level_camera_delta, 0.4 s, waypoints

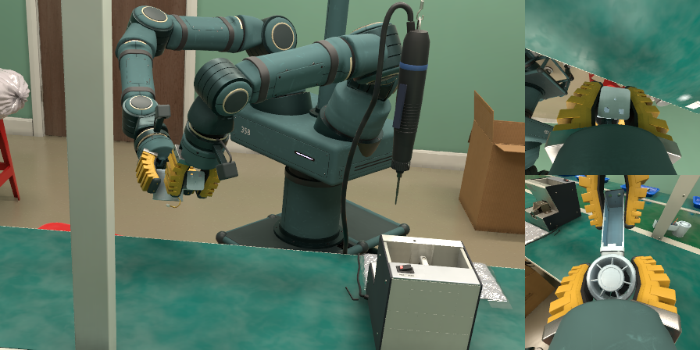R -129 490 1126, 42 34 -85, -84 -22 -50, 51. L -91 458 1049, -26 94 22, -91 -16 -38, 27. Camera 615, 3 38 93, 100 -7 0

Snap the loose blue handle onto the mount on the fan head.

R501499500500501500490 L502498497500500500478
